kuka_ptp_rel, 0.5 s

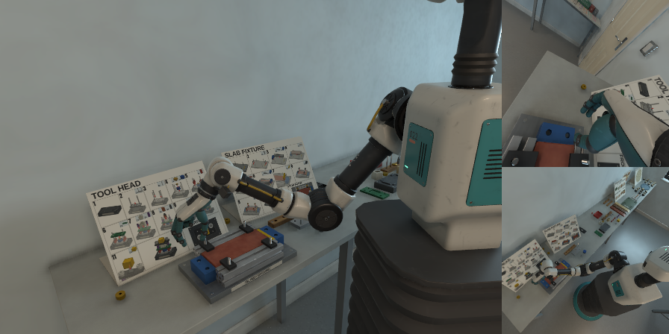R joints 28 7 91 18 -84 -16, 570 -244 143, 0 1 -100, 95 31 0, 40, tips 15 19 124, 24 74 126, 7 75 126, -10 40 66, -21 39 59. Torso joints 461. Base. Camera 410 579 664, -2 -94 -35, -100 4 -4

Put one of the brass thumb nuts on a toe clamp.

PTP_REL {A1 -0.12, A2 0.38, A3 0.10, A4 0.47, A5 0.07, A6 0.06}
GRIP(40.3)
SET_base({forward 105.1, left 76.4, turn_left -5.55})
